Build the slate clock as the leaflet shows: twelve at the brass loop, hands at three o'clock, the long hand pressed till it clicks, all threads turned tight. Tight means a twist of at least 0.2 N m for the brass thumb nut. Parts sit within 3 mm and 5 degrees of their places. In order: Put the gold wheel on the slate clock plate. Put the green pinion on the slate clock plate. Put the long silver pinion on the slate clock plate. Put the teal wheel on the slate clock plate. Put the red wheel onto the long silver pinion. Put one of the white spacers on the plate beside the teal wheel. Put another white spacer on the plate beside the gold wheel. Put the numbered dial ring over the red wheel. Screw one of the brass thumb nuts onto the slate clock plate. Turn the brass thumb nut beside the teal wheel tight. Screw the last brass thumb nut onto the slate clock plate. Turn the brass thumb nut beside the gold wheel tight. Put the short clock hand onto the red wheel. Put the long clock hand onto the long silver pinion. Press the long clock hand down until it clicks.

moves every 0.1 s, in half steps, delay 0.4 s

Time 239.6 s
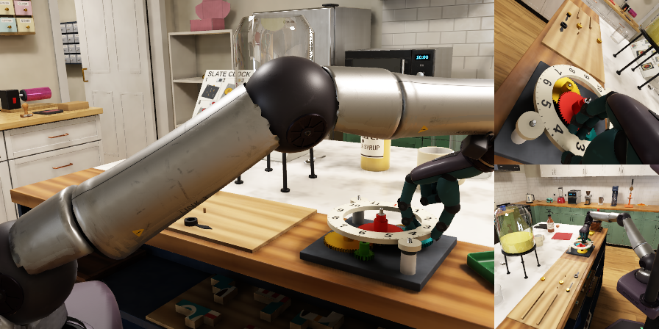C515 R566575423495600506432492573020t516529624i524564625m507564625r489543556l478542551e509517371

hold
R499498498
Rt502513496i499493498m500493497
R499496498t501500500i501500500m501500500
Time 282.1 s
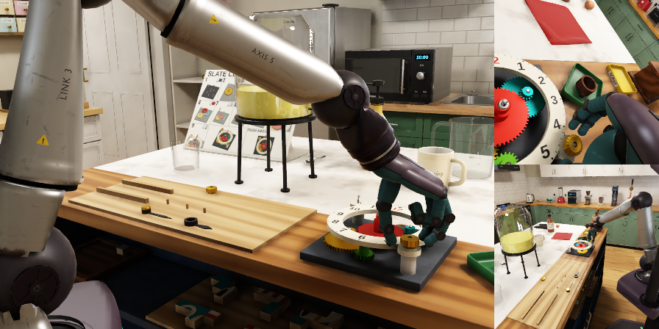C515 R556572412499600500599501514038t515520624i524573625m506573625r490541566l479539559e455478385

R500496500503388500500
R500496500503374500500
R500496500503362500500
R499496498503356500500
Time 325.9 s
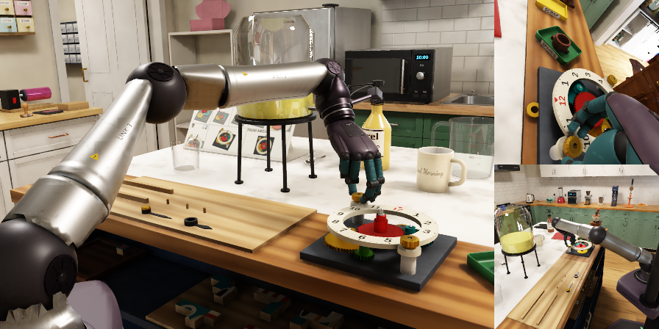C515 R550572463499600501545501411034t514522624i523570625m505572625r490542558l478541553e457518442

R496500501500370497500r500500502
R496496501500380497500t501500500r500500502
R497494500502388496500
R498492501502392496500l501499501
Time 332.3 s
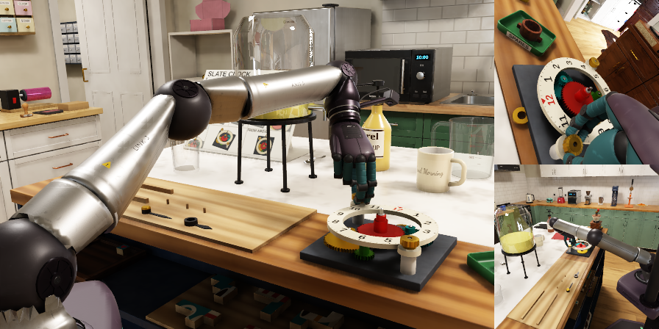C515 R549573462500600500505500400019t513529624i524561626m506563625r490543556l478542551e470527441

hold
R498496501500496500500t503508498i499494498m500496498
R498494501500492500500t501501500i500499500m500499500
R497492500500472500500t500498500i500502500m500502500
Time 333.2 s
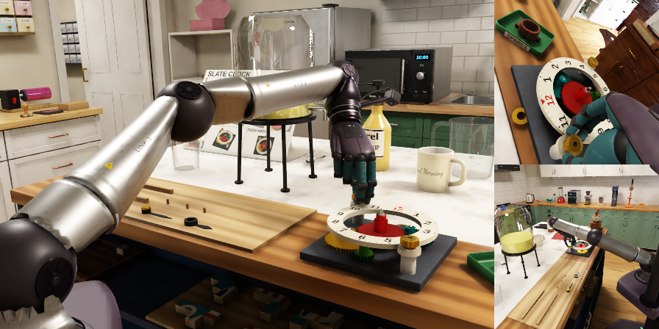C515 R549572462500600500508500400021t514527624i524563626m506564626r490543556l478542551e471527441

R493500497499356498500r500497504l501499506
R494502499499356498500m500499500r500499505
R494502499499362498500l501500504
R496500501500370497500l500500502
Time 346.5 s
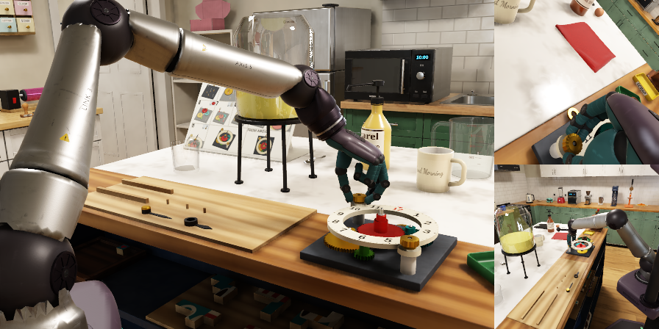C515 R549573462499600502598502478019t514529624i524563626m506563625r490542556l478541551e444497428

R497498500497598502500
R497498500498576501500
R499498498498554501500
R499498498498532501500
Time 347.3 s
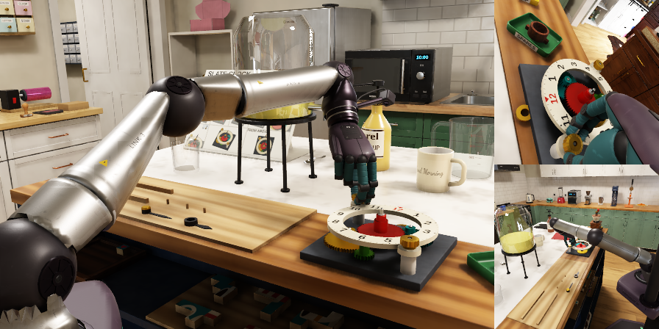C515 R549573462501600501510500400019t513530624i524563626m506563625r490543556l478541551e469526441

R499496498498496501500t504510497i499494498m500496498
R499494498498492501500t501502500i500499500m500499500
R499492498500474500500t500499500i500502500m500502500
R499490498500452500500t500497500i500504500m500504500
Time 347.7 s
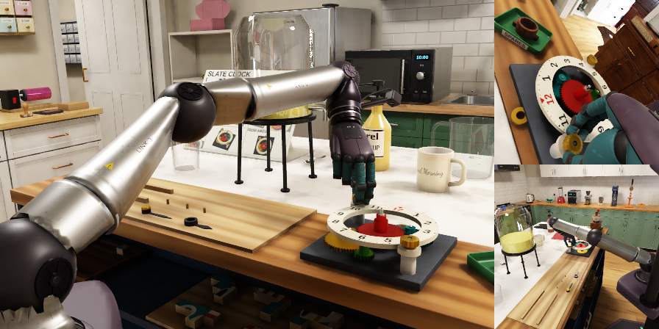C515 R549573463500600500503500400018t514530624i524563626m506563625r490543556l478541551e472528440

R496490501500418500500t501494500i500508500m500506500r500500501l500500501e397446517
R494494499500390500500t501492500i500508500m500509500r500499502
R494496499499372498500t501494500m500506500r500498506l501498505
R495498496496366498500t501498500m501502500r500499504l500499503
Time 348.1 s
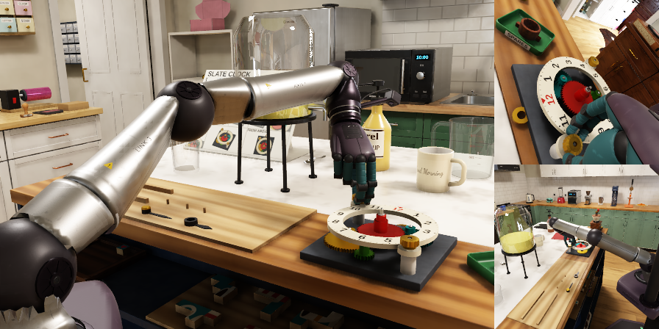C515 R549573462500600500508500400021t513528625i524564626m506564625r490543556l478541551e471527441

R496500498496364498500l501497504
R496500498499362498500r500500502l501498503
R494500499499364498500l501499503
R494500499500366497500r500500502
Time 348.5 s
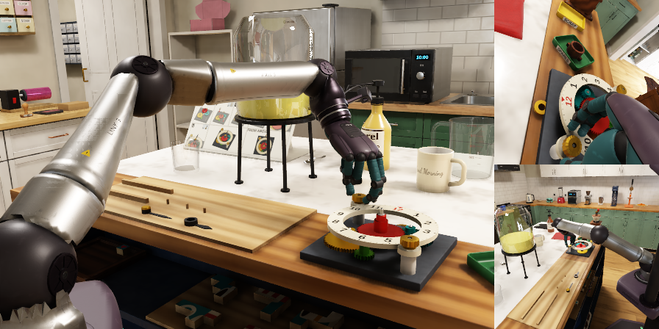C515 R550572463499600501560502420037t515521625i524572626m506573625r490541559l478541553e452515441

R496498501500376497500r500500502
R498494501500384497500r500500502l500501501
R498492501500390497500r500500502
R498492501502390499500
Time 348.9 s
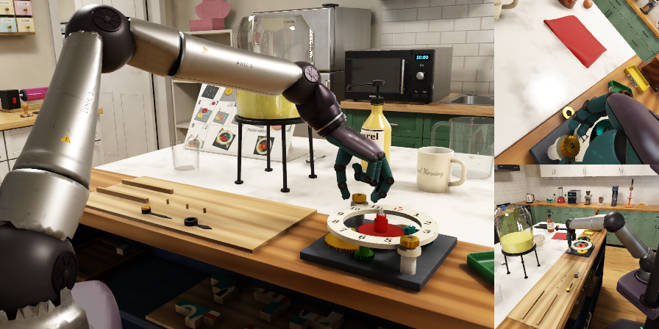C515 R549572462498600500599502487037t515521625i524573626m507573625r490541563l479538558e445496426

R498492501504390499500r500499501e595504410
R500490500504382499500
R500492500504372499500
R500494500504366499500
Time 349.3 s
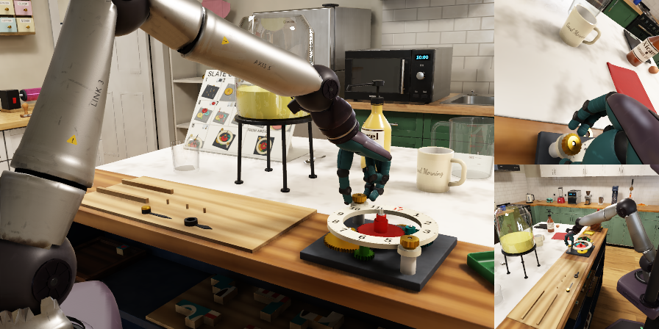C515 R549573462499600498584502554037t515521625i524573626m507573625r490541565l479539559e458485404

R502494499504364502500
R500496497504380502500
R501496494502402503500
R500498493501436502500
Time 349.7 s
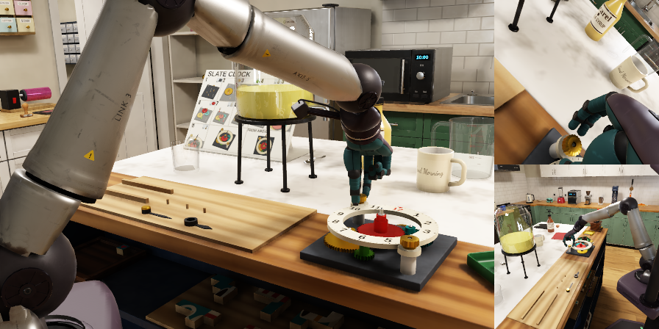C515 R549572463500600498531502595037t515521625i524573626m507573625r490540566l479539559e475487391

hold
hold
hold
hold
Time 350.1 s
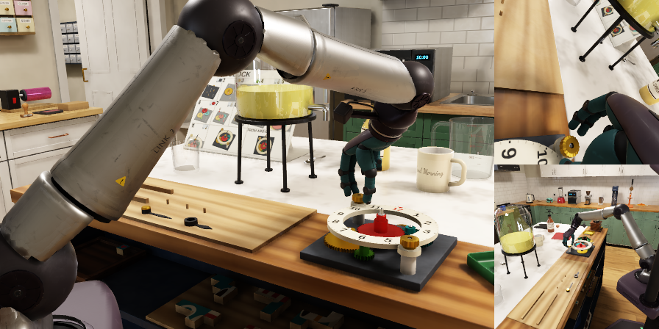C515 R549572463501600500461501592037t515521625i524573626m507573625r490540566l479539559e492500391

R499500498t500504500i500495500m500496500
R499502498t500506500i500494500m500495500
R499504498i500494500m500495500
R499504498t500505500i500494500m500495500
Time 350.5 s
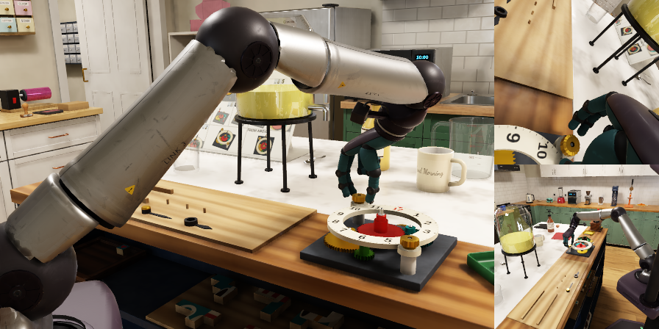C515 R549572463500600500449500586037t515521625i524573626m507573625r490540566l479539559e495503392

Rt500505500i500494500m500495500
Rt500500499i500494500m500495500
Rt500499500i500499500m500495500
Rm500495500
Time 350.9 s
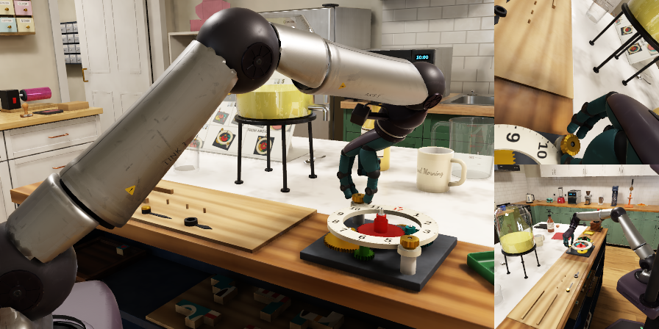C515 R549572463500600500449500586026t515526625i524567626m507567625r490540566l479539559e495504392

R499500496500506500500t500505499i499495498m500499499
R499500496500512500500t501510498i499493498m499498498r500501498l500500499
R499498496500524500500t501513497i499492498m499497498r500500497l500500497
R500498497502538499500t501511497r500500497l501500497
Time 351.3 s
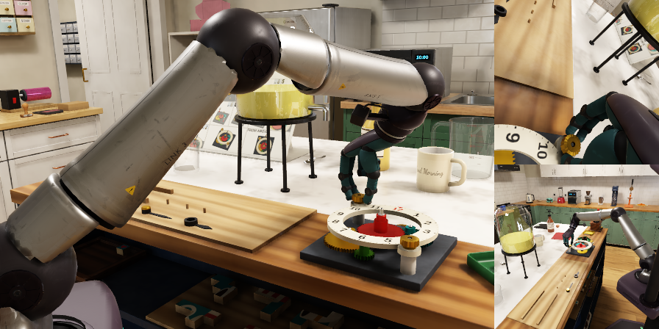C515 R549573463500600500449500586022t515526625i524563626m507562626r490540566l479539559e495504392

R500498497502556499500m500496498r500500497e456456490
R499498498500574500500r500500497l501501498
R499498498500594500500t502510498r500500497l500500498
R499498498500610500500
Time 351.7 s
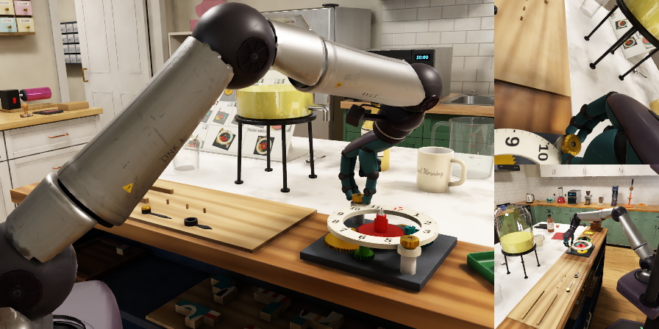C515 R549573463500600500457500590020t514528624i524562626m506562625r490540564l479539557e494502391

R498498497500618497500m500497499r500500497l500500498
R498498497500620497500t502513497m500496499l500501498
R498498497500614497500t503514497i498492498m500495499r500501498l500501498
R499500498502608499500t503515496i498491497m500494498r500501498l500501498
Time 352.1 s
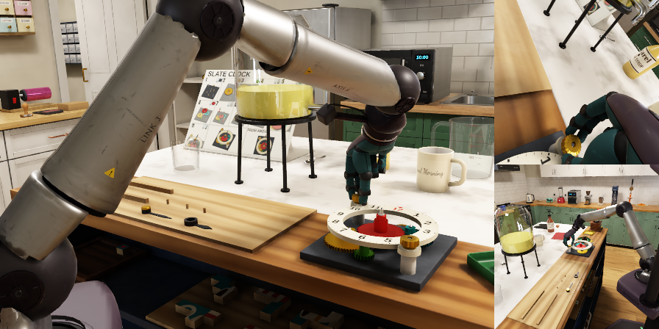C515 R549573463499600499501501600019t514527624i524561626m506561624r490540560l479540555e485494390

R499500498500604500500e402504604
R497500500499604498500r499501499l500501499
R497498500499608498500
R497498500498614497500
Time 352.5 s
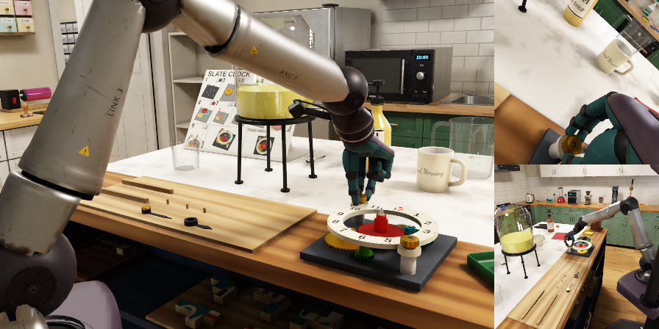C515 R549573462499600500565501576019t514528624i524562626m506562625r490540558l479541552e468485395

R498496501496618498500t504515496r500502499
R498496501496622498500
R498496501496618498500
R497498502496608498500
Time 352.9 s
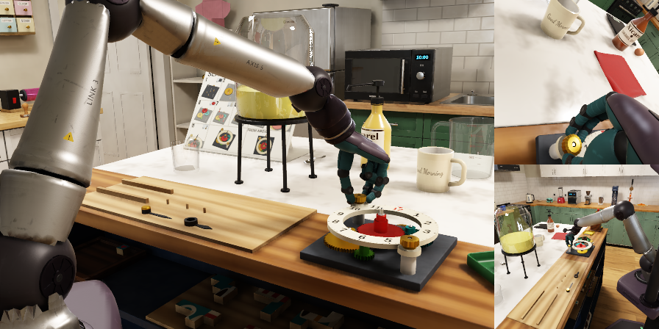C515 R549573462499600501597501523019t514528624i524561626m506561625r490541557l478542551e452487413

R497498502497592500500
R497498502497574500500
R498498501498552501500
R498498501498530501500
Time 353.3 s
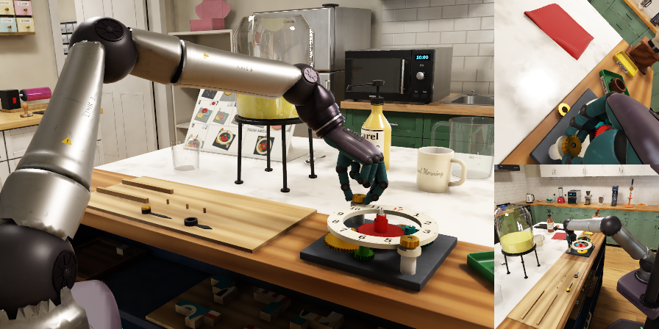C515 R549573462500600501589501454019t514527624i524561625m506561625r490543556l478542551e444502433

hold
Rt506515496
hold
hold
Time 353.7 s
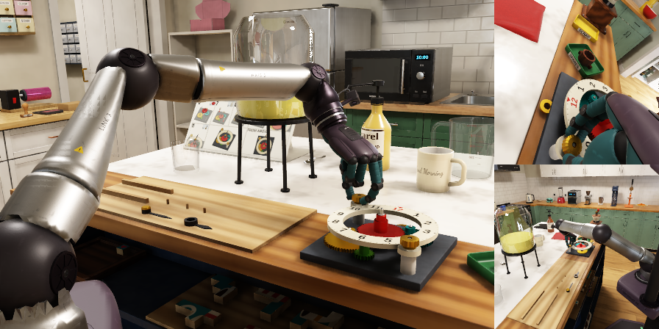C515 R549573462500600500563500422019t513528624i524561625m506562625r490543556l478542551e450514441

R498496501500496500500t504509498i499495499m500496499
R498494501500492500500t500502500i500499500m500499500
R498492501500474500500t500498500i500502500m500502500
R498490501500452500500t500496500i500503500m500504500
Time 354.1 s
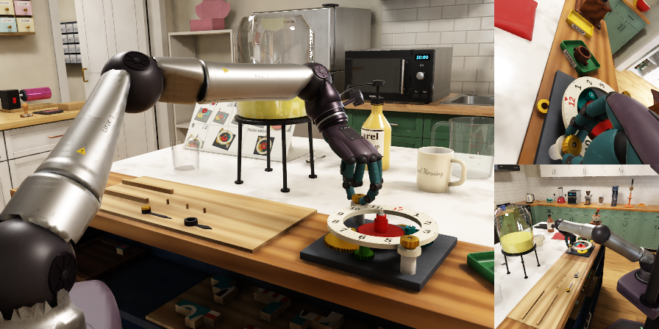C515 R549573462500600500560500420019t514528624i524561625m506562625r490543556l478542551e451515442

R498492501498418501500t501493499i500510499m500509499r500499501l500499501
R496496498498390501500t501493500i500510500m500510500r500499502
R496498498500374500500t501497500m500507500r500498506l501498505
R496500498500368500500m500502500r500499504l501499504
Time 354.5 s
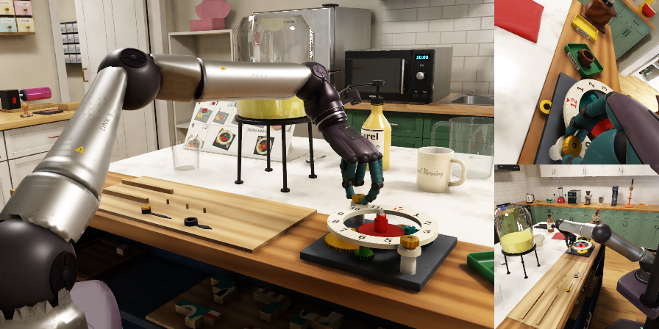C515 R549572462500600500567500425023t513526625i524562626m506564626r490543556l478542551e450514441

R496500498502372499500
R496500498500380497500r500498503l501499503
R497496500500388497500r500498503
R497494500500392497500r500499503e587470384
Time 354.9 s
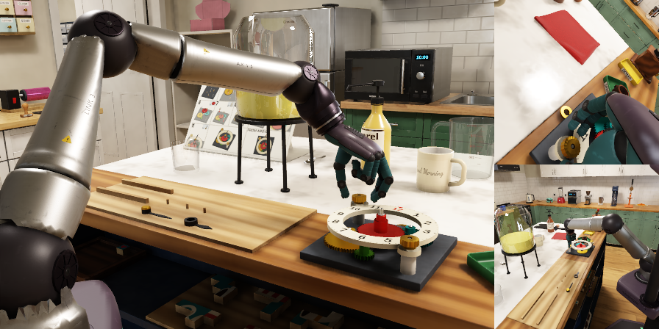C515 R549572463499600500598501479039t514520624i524573626m506574625r490541560l478540554e444500431

R499492498502392499500r500500502l500500502
R499492498503388500500
R500492497504382499500r500501501
R502494499506374501500r500501501
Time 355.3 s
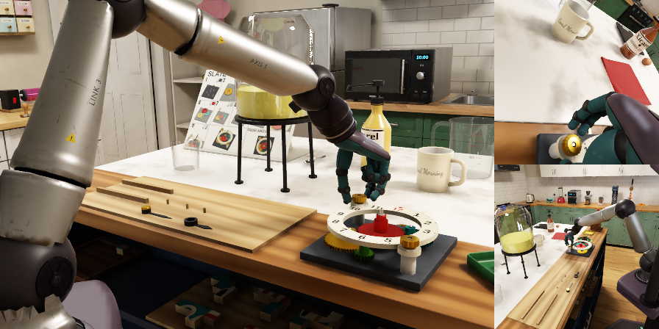C515 R549573463499600499588501547038t514520624i524573626m506573625r490539564l479539558e454486410

R500494497506368501500e613560468
R500496497504364502500
R499496496504362502500
R499498496502362503500
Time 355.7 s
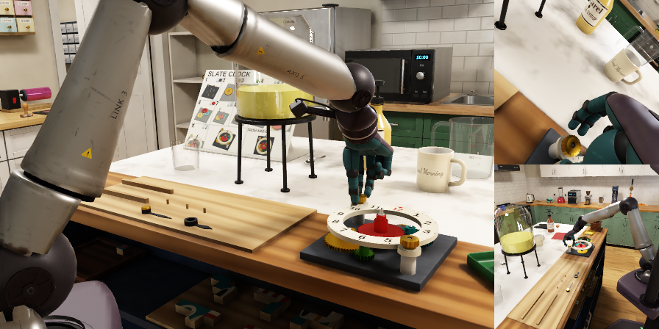C515 R549572463500600498541502591038t514520624i524573626m506573625r490540565l479539559e470486394

R501498494501364502500
R500500493500380503500
R499500491500402503500
R497500492500434503500
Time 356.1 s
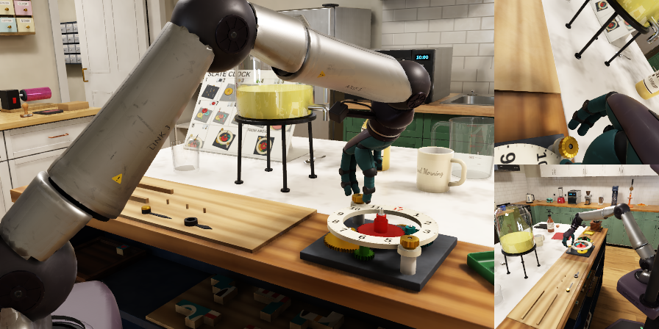C515 R549572463501600500463501593038t514520624i524573626m506573625r490540566l479539559e489497391

hold
R497500492498486501500
hold
hold
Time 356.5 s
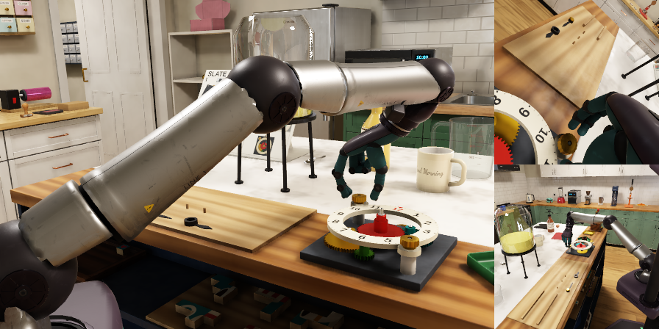C515 R549572463501600501413500550038t514520624i524573626m506573625r490540566l479539559e502517401

hold
R498502497t501505500i499494500m500495500
R498504497
R498504497t500505500i500493500m500495500
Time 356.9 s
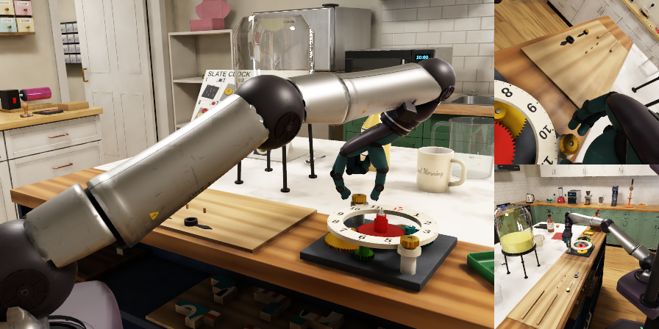C515 R549572463500600500409500541038t514520624i524573626m506573625r490540566l479539559e504524405

R498504497t500504500i500494500m500495500
Rt500504500i500494500m500495500
Rt500504500i500498499m500495500
Rt500499500m500495500
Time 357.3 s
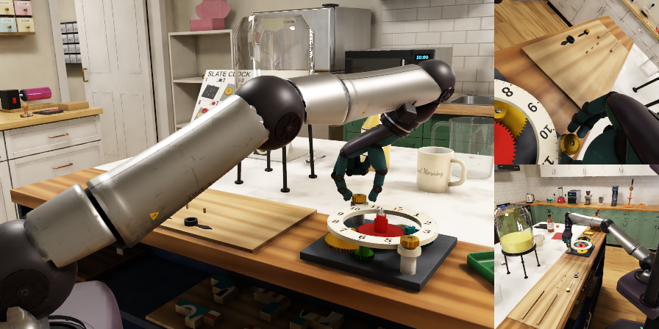C515 R549572463500600500409500540029t515524624i523568626m506569625r490540566l479539559e504524405

Rt500501500i500496499m500499500
R499498498500506500500t500506499i499493499m500498499r500500499
R500498497500514500500t501512497i499491498m500495497r500500497l500500498
R499498496500526500500t501515496i498490497m500493497l501500497
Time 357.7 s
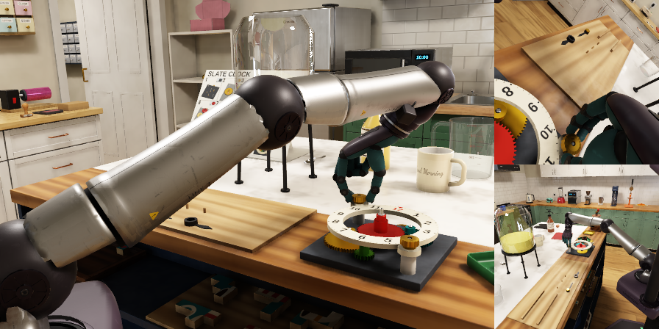C515 R549573463500600500409500540022t515527625i524565626m506564626r490540566l479539559e504524405

R498498497500538500500r500500497
R498498497502556499500r500500497l501501497
R498498497502574499500t503511497i498491498m499495498r500500497
R499498498502594499500t503509498i499492498r500500497l500500498e444402446
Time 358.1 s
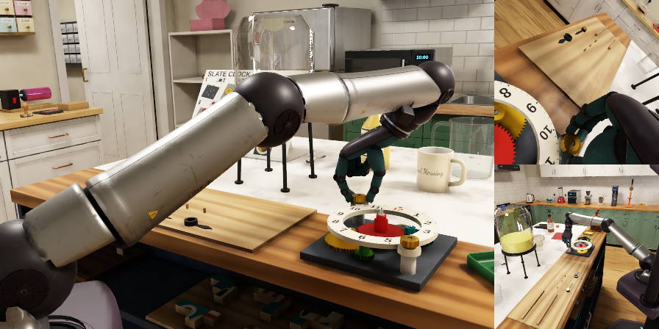C515 R549573463500600500411500545020t515529624i524564626m507563625r490540564l479539558e504523404

R499498498500608500500r500500497l500500498
R498498497500618500500i499493498m500497499l500500498
R498498497502620499500t503512497i498493498r500501498l500501498
R498498497502622499500t503513496i498492497m500497499
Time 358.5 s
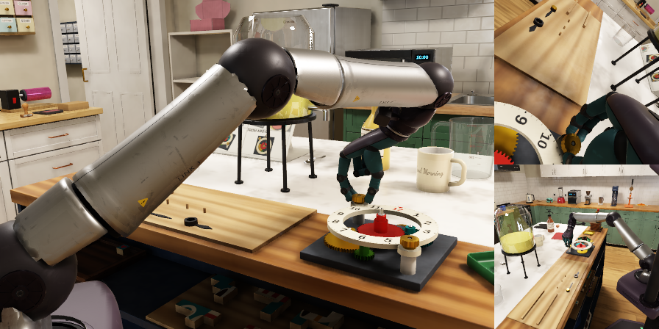C515 R549573463500600500431500573019t514529624i524563626m506562625r490540560l479540555e500512396

R498498497502622499500t504515496i498491497m500496498l500501499
R496498498500618497500r499501499l500501499
R497498500500614497500t504514496
R497498500499610498500m500496499r499501499l500501499
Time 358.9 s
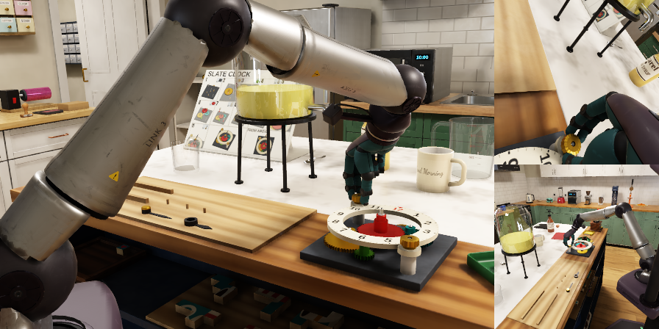C515 R549573463499600499493501600019t514528624i524562626m506562625r491541558l479540552e487495390

R497498500500606500500e402496597
R497500500499604498500
R497500502499606498500
R498498501498606497500
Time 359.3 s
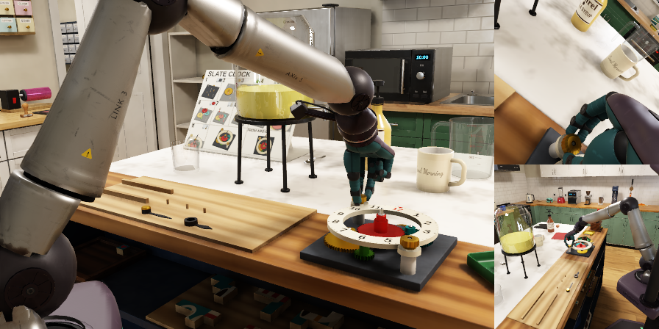C515 R549573462499600500559501580019t514529624i524563626m506562624r490542557l478541551e470486393

R498496501498602497500t506514496r500501499
R498496501498590497500
R498496501498574497500
R498496501496554498500
